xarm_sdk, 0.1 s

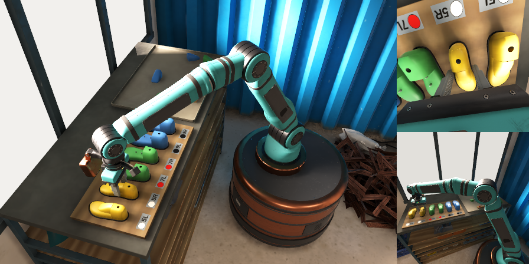R 556 703 49, 0 0 -100, -6 100 0, 45. Camera 61 1299 1025, 24 -68 -70, -94 -34 1
arm.set_servo_cartesian([556.2, 703.0, 49.3, -180.0, -0.3, -176.4])
arm.set_gripper_position(351)

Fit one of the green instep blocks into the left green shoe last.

arm.set_servo_cartesian([556.5, 702.5, 56.5, -180.0, -0.2, -176.4])
